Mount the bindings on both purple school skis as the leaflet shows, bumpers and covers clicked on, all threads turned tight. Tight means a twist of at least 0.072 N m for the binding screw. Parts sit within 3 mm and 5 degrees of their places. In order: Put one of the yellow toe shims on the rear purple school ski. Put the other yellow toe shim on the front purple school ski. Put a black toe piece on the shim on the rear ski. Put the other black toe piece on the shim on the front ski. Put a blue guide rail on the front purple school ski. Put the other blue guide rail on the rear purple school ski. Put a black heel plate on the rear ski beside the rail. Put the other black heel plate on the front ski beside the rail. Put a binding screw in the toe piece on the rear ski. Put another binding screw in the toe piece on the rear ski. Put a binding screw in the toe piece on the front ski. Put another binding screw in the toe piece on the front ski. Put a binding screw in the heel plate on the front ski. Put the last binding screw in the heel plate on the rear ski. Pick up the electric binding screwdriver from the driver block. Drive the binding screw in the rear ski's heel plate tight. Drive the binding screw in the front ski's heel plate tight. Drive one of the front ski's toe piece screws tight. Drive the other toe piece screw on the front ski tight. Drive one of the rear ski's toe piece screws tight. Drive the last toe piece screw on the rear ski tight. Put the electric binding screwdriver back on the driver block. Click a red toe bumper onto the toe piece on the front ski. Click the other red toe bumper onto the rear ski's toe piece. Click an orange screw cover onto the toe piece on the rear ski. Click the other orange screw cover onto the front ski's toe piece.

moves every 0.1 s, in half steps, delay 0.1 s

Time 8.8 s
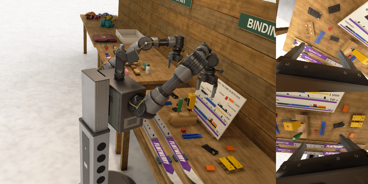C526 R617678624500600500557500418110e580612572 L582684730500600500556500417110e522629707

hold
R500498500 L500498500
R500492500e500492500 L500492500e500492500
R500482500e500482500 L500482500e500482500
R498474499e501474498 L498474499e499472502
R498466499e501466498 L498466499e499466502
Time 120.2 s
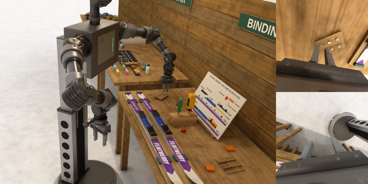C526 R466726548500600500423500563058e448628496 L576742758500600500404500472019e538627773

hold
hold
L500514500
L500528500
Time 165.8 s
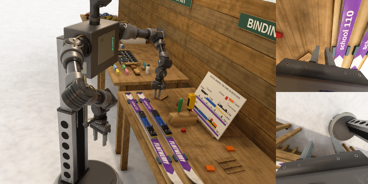C526 R466726548500600500423500563058e448629496 L559740728499600503400499497019e544627766

L549508606495500497500
L539512579497502498500
L527514553
L514510524498500499500
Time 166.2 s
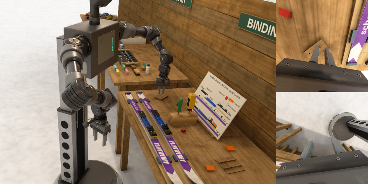C526 R465726548500600500423500563058e448629496 L567742745500600500400500498019e538626773

hold
hold
hold
hold
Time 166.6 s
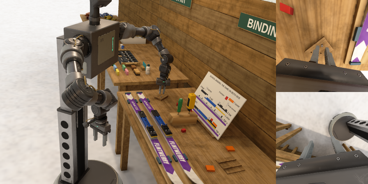C526 R465726548500600500423500563058e448629496 L567742746500600500400500497019e537626773

L500514500
L500528500e510512487
L499534502e512516484
L500528500e511514486
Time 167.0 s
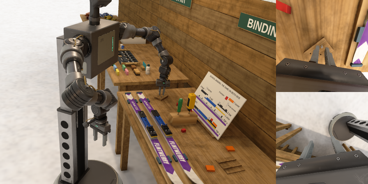C526 R466726548500600500423500563058e448629496 L567747746500600500400500498019e539628771

L498518499
hold
hold
L500498500500500500488
hold
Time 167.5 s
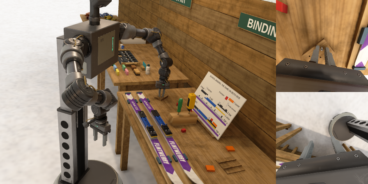C526 R466726548500600500423500563058e448629496 L567749746500600500400500497019e540629770

hold
hold
hold
hold
L500500500500500500497
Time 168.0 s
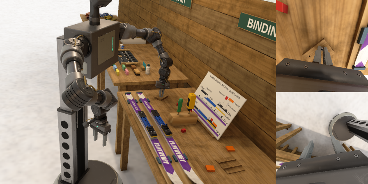C526 R466726548500600500423500563058e448629496 L567749746500600500400500497008e540629770

hold
hold
L500482500
L500466500e483488520
L499456497
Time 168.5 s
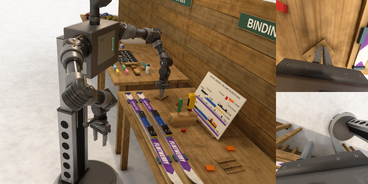C526 R466726548500600500423500563058e448629496 L568747746500600500400500497007e538628772

L495458488
L492466463
L485478435
L478484403
